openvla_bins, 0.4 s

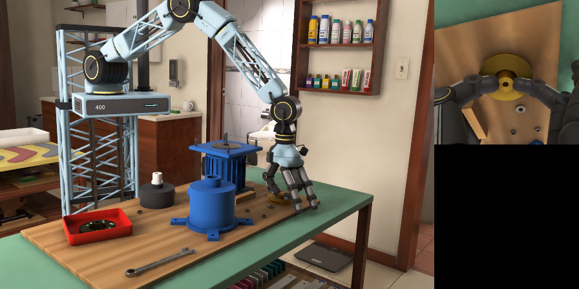R 204 165 1258, -2 98 21, 54 18 -82, 18, tips 0 -23 156, 30 108 170, 0 19 159, -30 108 170. Base. Camera 1240, 2 -98 -21

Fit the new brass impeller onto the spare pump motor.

128 116 124 128 128 128 5 128 128 128 128 122 131 128 128 128 128 123 131 128 128 128
